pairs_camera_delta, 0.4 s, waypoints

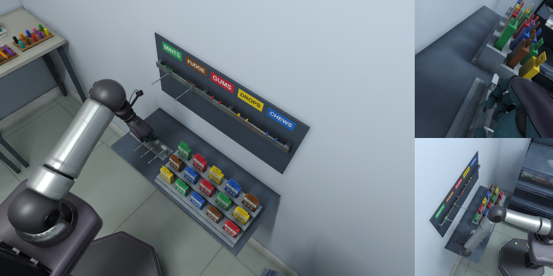R -266 -8 1306, 7 45 89, 77 55 -33, 18, tips 17 24 107, 17 70 108, 6 43 74, -10 41 66, -22 39 59. Base. Camera 1144, 4 -56 -83

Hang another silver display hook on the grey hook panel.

position x=-1 y=+4 z=+6 rotation rx=+0.1 ry=+0.0 rz=+0.0 grip=-1 thumb thumb_x=+0 thumb_y=+3 thumb_z=+0 index index_x=+0 index_y=-3 index_z=+0 middle middle_x=+0 middle_y=+0 middle_z=-1 ring ring_x=+0 ring_y=+0 ring_z=+0 little little_x=+0 little_y=+0 little_z=+0
